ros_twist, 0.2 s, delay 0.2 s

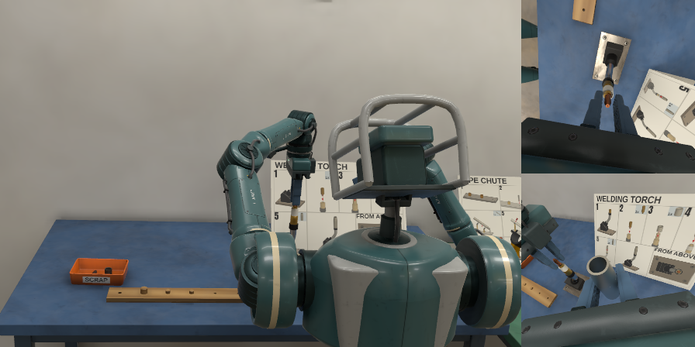R 546 -82 295, 71 44 -54, 53 -85 1, 25. L 558 91 234, -1 0 -100, 100 1 -1, 18. Base. Camera -1068 371 766, 96 -11 -27, -10 -99 5

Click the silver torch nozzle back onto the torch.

right_twist: {linear: {x: 0.000, y: 0.000, z: 0.000}, angular: {x: 0.00, y: 0.00, z: 0.00}}
right_gripper: {position: 0.000}
left_twist: {linear: {x: 0.000, y: -0.001, z: -0.004}, angular: {x: 0.00, y: 0.00, z: 0.65}}
left_gripper: {position: 0.002}
cmd_vel: {linear: {x: 0.000, y: 0.000}, angular: {z: 0.00}}
